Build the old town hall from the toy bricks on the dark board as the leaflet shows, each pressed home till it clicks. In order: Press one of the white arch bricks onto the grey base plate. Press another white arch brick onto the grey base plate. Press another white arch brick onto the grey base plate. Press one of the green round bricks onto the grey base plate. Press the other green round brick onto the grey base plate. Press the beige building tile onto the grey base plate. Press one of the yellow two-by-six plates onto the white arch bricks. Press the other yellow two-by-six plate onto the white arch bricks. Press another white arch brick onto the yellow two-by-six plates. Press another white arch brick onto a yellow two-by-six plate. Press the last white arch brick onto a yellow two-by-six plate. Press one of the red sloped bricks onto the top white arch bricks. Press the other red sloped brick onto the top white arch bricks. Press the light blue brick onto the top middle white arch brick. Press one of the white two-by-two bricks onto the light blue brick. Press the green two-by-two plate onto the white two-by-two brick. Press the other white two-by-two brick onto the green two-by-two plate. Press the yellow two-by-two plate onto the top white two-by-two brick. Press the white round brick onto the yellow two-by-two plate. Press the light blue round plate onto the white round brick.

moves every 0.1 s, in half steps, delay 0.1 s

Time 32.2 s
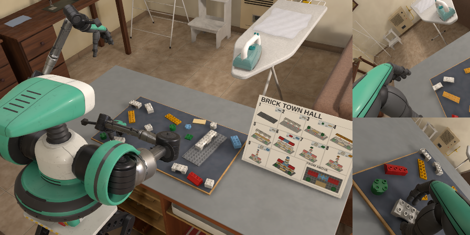C540 R403778553501600501525499597043t515518624i524576625m507576626r490540566l479539559e469726483 L402674588500600500452500412096t515512623i521394624m504394625r487393622l472396602e338690550

Rt500511500i500488500m500487499
Rt500512500i500486500m500488500
Rt500502500i500496500m500499500
Rt501509498i499497499m499497498r500500499
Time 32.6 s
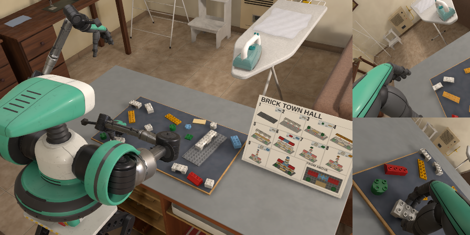C540 R403778553501600501525499597028t515523625i525566627m507566627r490540566l479539559e469726483 L402674588500600500452500412096t515512623i521394624m504394625r487393622l472396602e338690550

Rt501517495i498494497m499494496r500500497l500500498
Rt502523493i498490497m499490496l501500497
R502498499t502521493r500500497
R509486497500496500500t502521494i499488497m500489496r500500497l501501498
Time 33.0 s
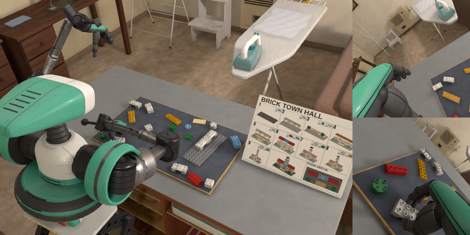C540 R403778553501600501525499597026t515526624i524567626m506567625r490540563l479539557e469726483 L402674588500600500452500412096t515512623i521394624m504394625r487393622l472396602e338690550

R523474492500492500500r500500497l501501498
R551472482500482500500t501521494r500500497l500500498e561476472
R579478474498472499500r500500497l500500498e587472449
R597480469498466499500e599470428
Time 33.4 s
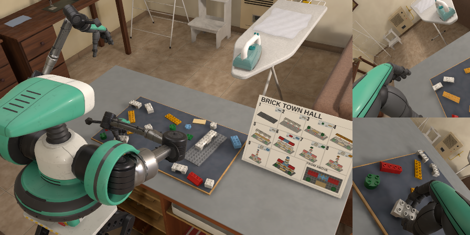C540 R411774551501600501516499599026t515526624i524567626m507567625r490540560l479540554e476723481 L402674588500600500452500412096t515512623i521394624m504394625r487393622l472396602e338690550

R605480465499462502500t502521494r500501498l500501498e595468414
R607482464499462502500e587466405
R607484464500462500500e573464403
R607486466498462499500r499501499l500501499
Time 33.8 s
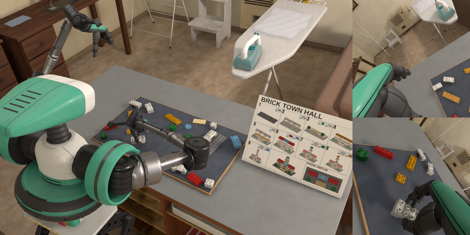C540 R433770543500600500489500599026t515526624i524567626m507567625r490541558l479541552e496717463 L402674588500600500452500412096t515512623i521394624m504394625r487393622l472396602e338690550

R607488466498462499500
R609492466498462501500
R609494466498460501500r500501499
R609496466499460502500
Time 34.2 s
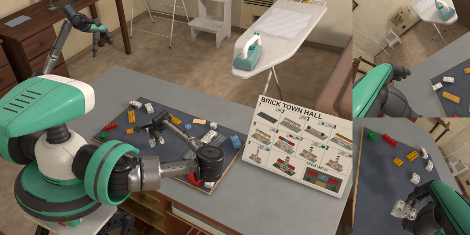C540 R455768536501600499462501592026t515526624i524567626m507567625r490542557l478542551e506710444 L402674588500600500452500412096t515512623i521394624m504394625r487393622l472396602e338690550

R609500466500462500500
R609504464498462499500
R607504466498462499500
R597506469500464500500e503496484
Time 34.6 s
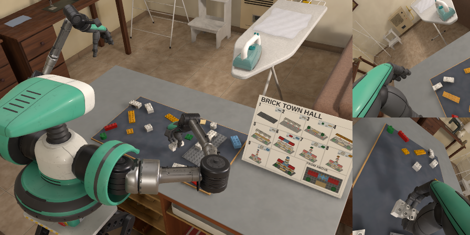C540 R478768528501600499438501578026t515526624i524567626m507567625r490542556l478542551e509707431 L402674588500600500452500412096t515512623i521394624m504394625r487393622l472396602e338690550

R582510473500468500500
R553518483498480499500
R526526491498490499500
R507520498
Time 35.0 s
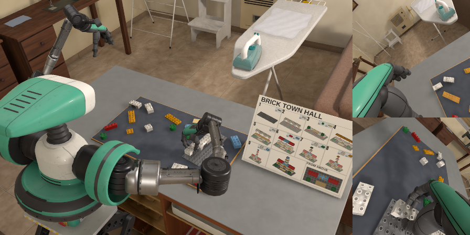C540 R493771523500600499425501566026t515526624i524567626m507567625r490542556l478542551e509708429 L402674588500600500452500412096t515512623i521394624m504394625r487393622l472396602e338691550

hold
R500500500
hold
R500500500
R503506505501500502500
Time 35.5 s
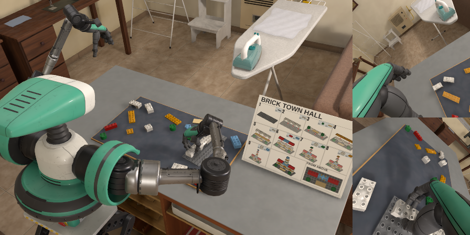C540 R493773523501600499424501565026t515526624i524567626m507567625r490542556l478542551e509709429 L402674588500600500452500412096t515512623i521394624m504394625r487393622l472396602e338691550

R506510508503500505500
R506510508501500504500
R503508505t503521494i498488496r500501499
R501508502
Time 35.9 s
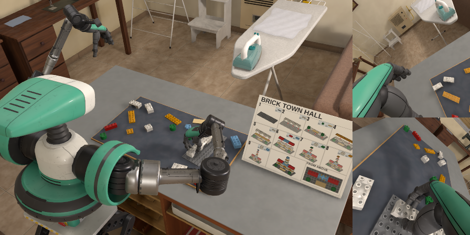C540 R494774525498600500424499565026t515526624i524567626m507567625r490542556l478542551e509710431 L402674588500600500452500412096t515512623i521394624m504394625r487393622l472396602e338691550

R500506500
R500504500
hold
hold
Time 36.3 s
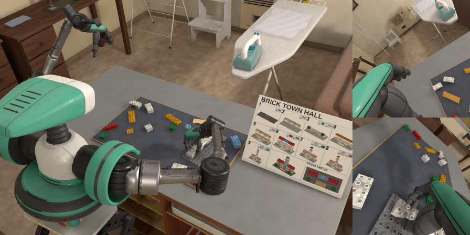C540 R494776525498600500424499565026t515525624i524566626m507566625r490543556l478542551e509710431 L402674588500600500452500412096t515512623i521394624m504394625r487393622l472396602e338691550

R500500500500498500500
R500500500498496499500
hold
hold
